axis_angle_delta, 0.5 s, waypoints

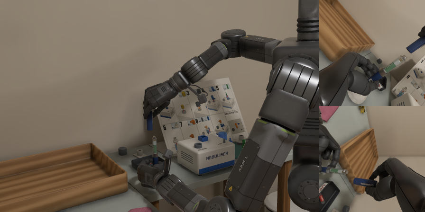R 503 -89 239, 56 -32 -76, 51 86 2, 5, tips 15 33 124, 15 62 125, 7 45 62, -10 42 56, -22 42 51. L 483 -60 74, 15 -98 -10, -99 -16 0, 14, tips 15 -31 125, 24 -60 126, 6 -60 125, -10 -43 56, -22 -42 51. Base. Camera -38 1088 600, 38 -89 -25, -92 -38 -5

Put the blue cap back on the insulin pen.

right position: -2.6 2.4 -0.9; rotation: 0.03 -0.01 1.00 1.8; gripper: 0.0; thumb: 0.1 1.5 -0.5; index: 0.2 -1.4 -0.5; middle: 0.0 0.0 0.0; ring: 0.0 -0.1 0.1; little: 0.0 0.0 0.0
left position: 0.0 0.0 -0.1; rotation: 0.63 0.67 -0.38 0.1; gripper: 0.0; thumb: 0.3 -1.4 -0.4; index: -0.2 0.8 -0.3; middle: -0.1 0.6 -0.3; ring: 0.0 0.0 0.0; little: 0.1 0.1 0.1
